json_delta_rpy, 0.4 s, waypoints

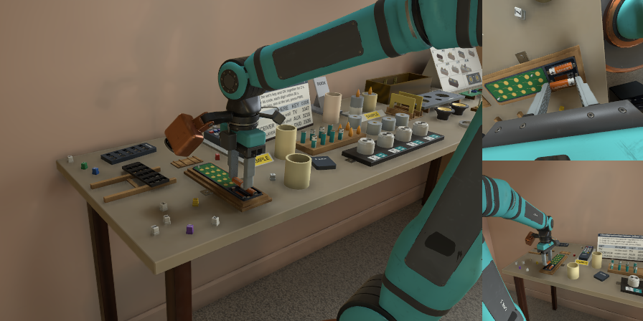R 381 180 56, 0 0 -100, -97 -26 0, 48. Camera -440 479 470, 86 -31 -39, -33 -94 3

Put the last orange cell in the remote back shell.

{"arm": {"position": {"x": -4.6, "y": -1.7, "z": -8.9}, "rotation": {"roll": -0.1, "pitch": 0.4, "yaw": 3.7}, "grip": 0.35}}
